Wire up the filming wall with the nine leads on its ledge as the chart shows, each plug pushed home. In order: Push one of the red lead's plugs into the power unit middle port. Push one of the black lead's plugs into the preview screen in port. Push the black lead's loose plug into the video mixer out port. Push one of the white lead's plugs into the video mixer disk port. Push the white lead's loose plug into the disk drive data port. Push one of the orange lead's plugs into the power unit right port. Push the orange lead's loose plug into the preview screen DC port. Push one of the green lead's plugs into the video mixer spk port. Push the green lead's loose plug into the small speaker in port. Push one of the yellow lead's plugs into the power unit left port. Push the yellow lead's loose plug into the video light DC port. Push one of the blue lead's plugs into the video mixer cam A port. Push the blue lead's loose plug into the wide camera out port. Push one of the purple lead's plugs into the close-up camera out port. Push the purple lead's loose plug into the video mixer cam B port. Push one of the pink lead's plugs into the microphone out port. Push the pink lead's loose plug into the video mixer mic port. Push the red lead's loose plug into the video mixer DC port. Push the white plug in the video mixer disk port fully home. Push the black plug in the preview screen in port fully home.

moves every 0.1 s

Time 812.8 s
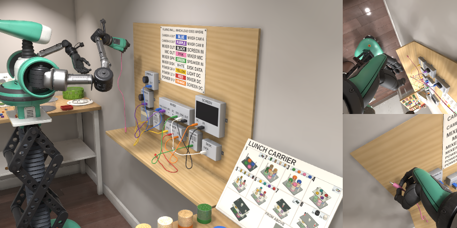C516 R423550778504550587600500495000t519536606i519556608m507545562r490543555l478542550e413577672 L364581808578520441505404473020t515471624i521436625m504435625r488435622l472433609e249578814

R497534489496503501500t500510494i502489493r500500499e501515487
R497536483496503501500l501500500e501514482
R499537477495504501500m500499501r500500501l501500501e501515476
R503539472495505501500t501511494e500516473
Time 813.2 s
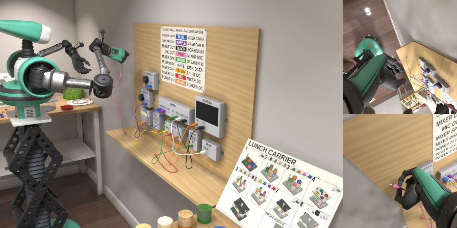C516 R423564772508554584600500491000t518536606i522556609m507546562r490543555l478542550e414584664 L364582808578520441505404473020t515471624i521436625m504435625r488435622l472433609e249578814

R505538468495506502500t502514493i499487491
R507539465494508503500t502513493
R508539464493508503500t502514492
R509540464493508503500t503516491i503485490
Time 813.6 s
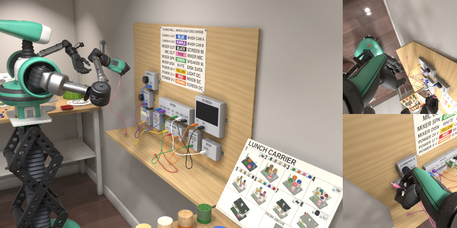C516 R426581757515561578598502480000t519536606i519556608m507545562r490544556l478542551e413591651 L364581808578520441505404473020t515471624i521436625m504435625r488435622l472433609e249578814

R509539464494509503500t503518489i504483488e493508467
R509539464494509503500t503520487i505481486e492506468
R509539464494509503500t503522485i505480484e491506469
R509541466495510504500t503521486i505480485e490507472
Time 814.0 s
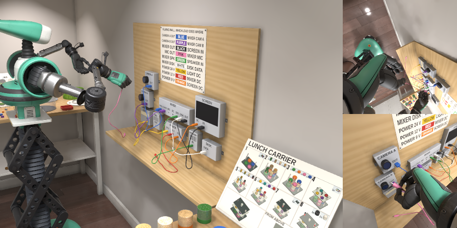C516 R430598741522568570595504468000t519536606i519556608m507545562r490544556l478542551e410594637 L364582808578520441505404473020t515471624i521436625m504435625r488435622l472433609e249578814

R509541467496511503500t502518489i504483488
R508542470497513503500t501514492i503487491m500501499r500500499l500500499
R508543472497515503500t500510494i502489493
R507542476498516503500t501512494
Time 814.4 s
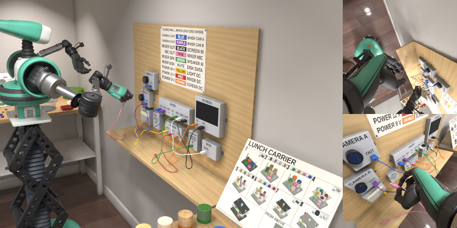C516 R435618727532572561585506448000t519536606i523556608m507546562r490544555l478542550e405598628 L364581808578520441505404473020t515471624i521436625m504435625r488435622l472433609e249578814

R507541479500517503500t501511494m500500501l501500501e494511497
R508540481501518503500i497489492r500500501
R510537484501517502500
R518532492501516502500
